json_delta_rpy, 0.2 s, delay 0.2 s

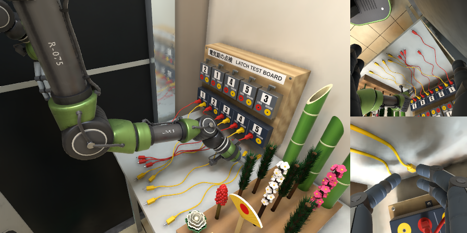R 256 -684 818, 44 -60 -66, 88 43 20, 22, tips 0 -20 145, 12 19 147, -12 19 146. L 309 -91 1113, 8 -21 -97, 96 -26 14, 126, tips 0 75 145, 12 -74 147, -12 -74 147. Base. Camera -282 -404 1370, 83 -4 -56, -5 -100 0

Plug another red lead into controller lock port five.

{"right": {"position": {"x": -3.3, "y": -2.5, "z": -8.3}, "rotation": {"roll": -0.3, "pitch": 0.5, "yaw": 0.9}}}
